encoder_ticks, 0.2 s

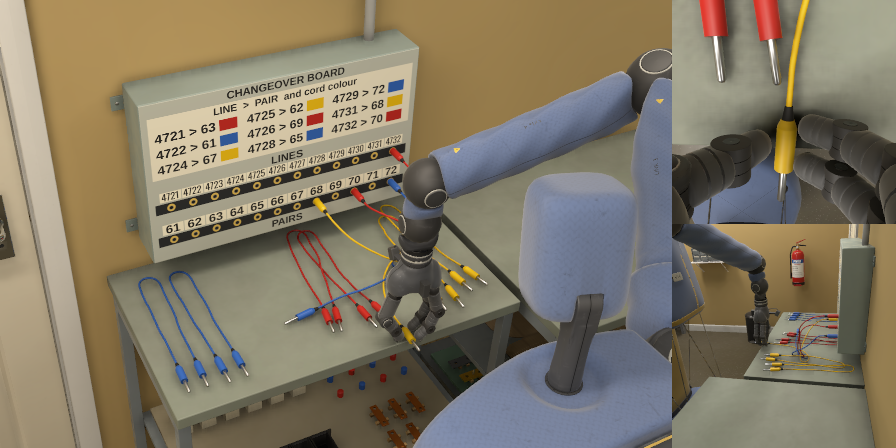R joints 116 39 -126 121 -63 8 -98, 643 -204 22, -1 2 -100, -6 -100 -2, 17, tips 0 -21 176, 15 19 177, -15 18 178. Torso joints 597. Base. Camera -484 616 1312, 69 -40 -60, -48 -88 3
3370,2489,612,3430,1333,2142,928,17,0,-21,176,15,19,177,-15,18,178,597,0,0,2048

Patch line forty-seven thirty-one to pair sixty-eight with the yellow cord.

3365,2491,611,3427,1337,2144,923,9,0,-16,176,15,16,178,-15,14,178,597,0,0,2048
